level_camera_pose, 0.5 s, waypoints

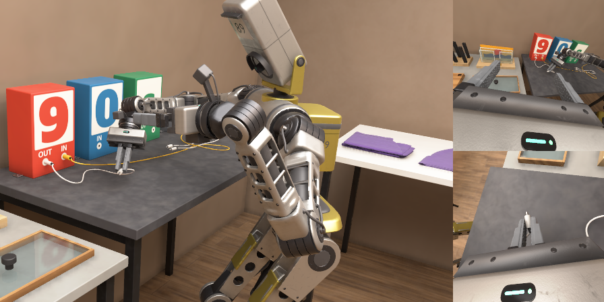R -273 502 1444, -3 76 -64, -100 0 6, 11. L -106 227 981, -73 16 66, 67 2 74, 110. Base. Camera 580, 2 28 96, 100 -9 0
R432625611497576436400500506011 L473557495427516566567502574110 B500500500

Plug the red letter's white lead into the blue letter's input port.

R426625632461577449420500560000
